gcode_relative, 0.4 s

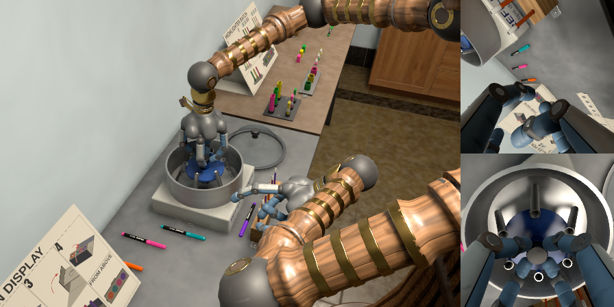R 651 -287 974, 0 0 -100, -100 0 0, 29, tips 0 -24 179, 25 0 179, 0 24 180, -24 0 179. L 453 -40 1000, 70 -3 -71, -71 2 -70, 47, tips 0 -31 133, 17 0 179, 0 -97 179, -17 0 179. Base. Camera 454 676 1829, 9 -75 -65, -99 -14 2

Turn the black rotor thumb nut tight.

T1 G91 G1 X-0.3 Y0.0 Z-0.9 A0.1 B0.1 C-17.0 S11.8
T1 M100 (thumb) 0.0 7.6 -4.1
T1 M100 (index) -10.3 -0.2 -6.2
T1 M100 (middle) -0.8 -10.2 -6.0
T1 M100 (ring) 13.6 0.0 -6.3
